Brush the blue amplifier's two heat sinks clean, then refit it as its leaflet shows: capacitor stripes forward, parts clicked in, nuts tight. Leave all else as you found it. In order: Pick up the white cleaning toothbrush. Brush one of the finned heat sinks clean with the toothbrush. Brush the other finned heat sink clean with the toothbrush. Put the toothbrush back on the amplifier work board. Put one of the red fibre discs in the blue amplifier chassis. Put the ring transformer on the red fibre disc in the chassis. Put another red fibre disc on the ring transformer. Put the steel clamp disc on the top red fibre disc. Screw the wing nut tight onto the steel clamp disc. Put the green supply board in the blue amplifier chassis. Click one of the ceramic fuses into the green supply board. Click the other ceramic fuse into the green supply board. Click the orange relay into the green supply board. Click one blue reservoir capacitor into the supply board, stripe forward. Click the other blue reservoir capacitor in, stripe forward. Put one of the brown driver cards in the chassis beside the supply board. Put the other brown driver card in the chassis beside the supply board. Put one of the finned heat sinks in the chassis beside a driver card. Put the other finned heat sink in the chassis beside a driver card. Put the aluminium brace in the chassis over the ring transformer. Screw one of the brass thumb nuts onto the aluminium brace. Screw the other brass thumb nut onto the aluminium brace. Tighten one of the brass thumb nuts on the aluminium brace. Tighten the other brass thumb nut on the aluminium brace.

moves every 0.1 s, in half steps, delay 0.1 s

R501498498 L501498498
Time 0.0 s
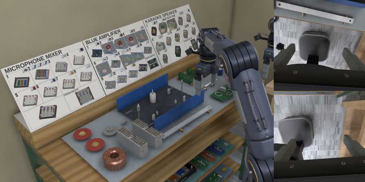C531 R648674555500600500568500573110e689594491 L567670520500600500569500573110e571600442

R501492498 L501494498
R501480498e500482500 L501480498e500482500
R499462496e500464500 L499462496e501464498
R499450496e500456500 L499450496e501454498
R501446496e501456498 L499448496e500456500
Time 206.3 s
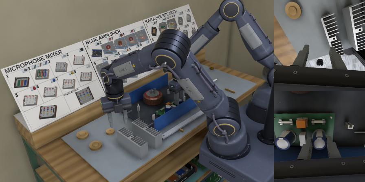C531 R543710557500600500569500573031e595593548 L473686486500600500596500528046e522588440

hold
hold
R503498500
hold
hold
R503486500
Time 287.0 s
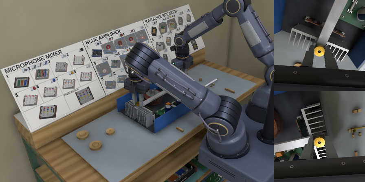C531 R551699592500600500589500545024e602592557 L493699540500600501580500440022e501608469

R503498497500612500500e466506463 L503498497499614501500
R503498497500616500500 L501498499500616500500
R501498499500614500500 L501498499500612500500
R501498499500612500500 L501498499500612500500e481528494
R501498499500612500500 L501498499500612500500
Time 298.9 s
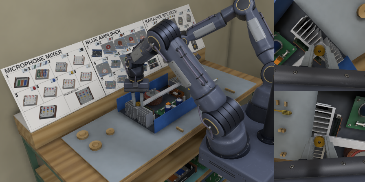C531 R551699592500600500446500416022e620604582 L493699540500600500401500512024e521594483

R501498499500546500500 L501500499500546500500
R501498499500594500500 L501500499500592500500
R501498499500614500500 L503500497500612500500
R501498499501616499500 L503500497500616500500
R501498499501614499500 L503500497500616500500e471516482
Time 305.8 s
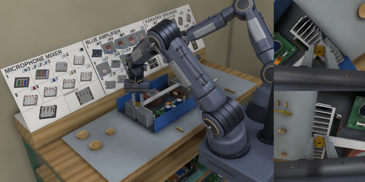C531 R551700592500600500445500416023e619604582 L493700540500600500401500512024e521594483

hold
hold
R501498499500546500500 L503498497500546500500
R501498499500594500500 L503498497500594500500
R501498499501612501500 L503498497500614500500e471514482
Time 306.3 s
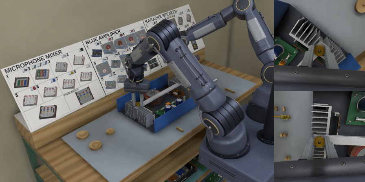C531 R551700592500600500428500430023e619603582 L493700540500600500406500533024e520594483

R501498499501612501500 L503498497500614500500
R501498499500614500500 L503498497500616500500
R501498499500616500500 L503498497500618500500
R501498499500614500500 L503498497500616500500e472518483
R501498499501614499500 L503498497500614500500
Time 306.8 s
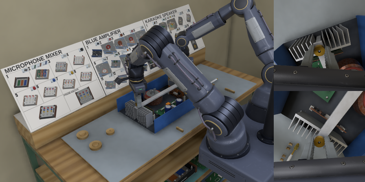C531 R551700592500600500404500527023e615599575 L493700540500600500481500598024e514597478

R501498499501614499500 L503498497500616500500
R503498500500614500500 L503498497500616500500
R503498500500612500500 L503498497500614500500
R503498500500614500500 L503498497499614499500e472524486
R501498499500614500500 L503498497499614499500
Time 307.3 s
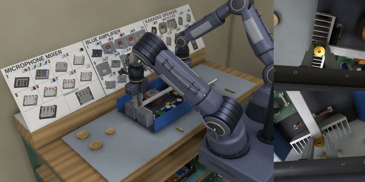C531 R551700592500600500474500597023e611595569 L493700540500600500575500566024e508601474

R501498499500614500500 L503498497500616500500
R501498499500612500500 L503498497500614500500
R501498499500614500500e470496465 L503498497500616500500
R501498499500614500500 L503498497500616500500
R501498499500614500500 L503498497500614500500e477528490
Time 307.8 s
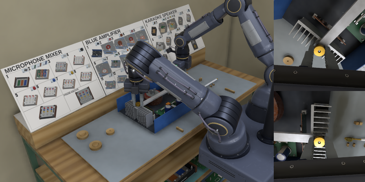C531 R551700592500600500571500571023e605593560 L493700540500600500595500468024e503606470

R501498499500614500500 L503498497500614500500
R501498499500612500500 L503498497500612500500
R501498499500612500500 L503498497500614500500
R501498499500614500500 L503498497500616500500e480530493
R501498499500614500500 L503498497500614500500
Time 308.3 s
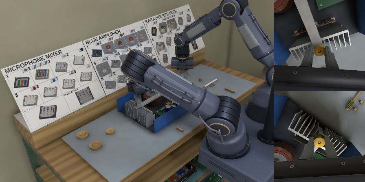C531 R551700592500600500597500474023e598592552 L493700540500600500520500402024e498612467

R501498499500614500500 L503498497500614500500
R501498499499614499500 L503498497500614500500
R501498499499606499500 L503498497500608500500e483530495
R501498499500566500500 L503498497500568500500
R501498499500526500500 L503498497500528500500
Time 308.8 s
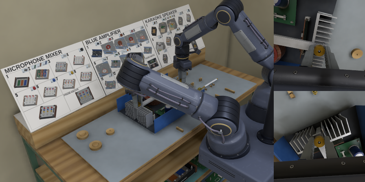C531 R551700592500600500532500405023e591594543 L493700540500600500429500429024e494619465

R501498499500504500500
hold
R501498499500498500511 L503498497500500500510
hold
hold
hold
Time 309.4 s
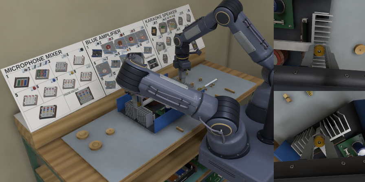C531 R551700592500600500527500404023e590595542 L493700540500600500426500433024e493620464

hold
hold
R503500500500492500500 L501500501500492500500
R503500500500454500500 L501500501500452500500
R503498500500412500500 L503498500500410500500
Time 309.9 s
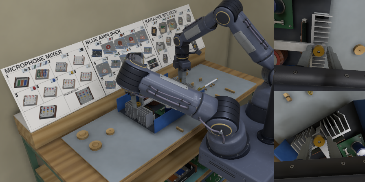C531 R551700592500600500530500404034e590595542 L493700540500600500427500432034e493620464

R503498500500390500500 L503496500499390501500
R503498500500384500500 L503496500499386501500e513480512
R503498500499386501500 L503498500500386500500
R503498500499386501500 L501500499501386501500
R503498500500388500500 L501498499501386501500
